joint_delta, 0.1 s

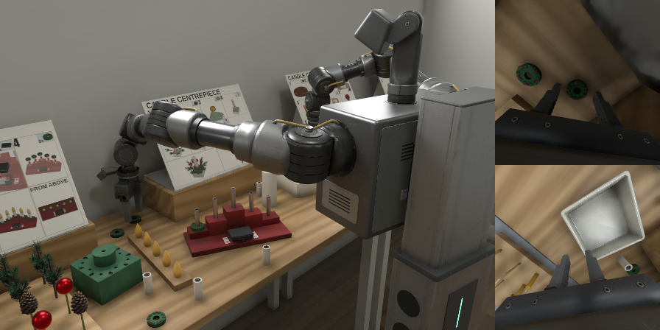R joints 112 20 -118 94 -68 19 -1, 558 -181 892, 0 0 -100, 28 96 0, 30. L joints 97 33 -131 44 -67 30 -30, 634 501 808, 0 0 -100, 71 -71 0, 62. Torso joints 640. Base. Camera -599 803 1432, 80 -48 -36, -52 -86 -2

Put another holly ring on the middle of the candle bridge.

R500501500501500500501500 L488501505500509493504500 B500500500
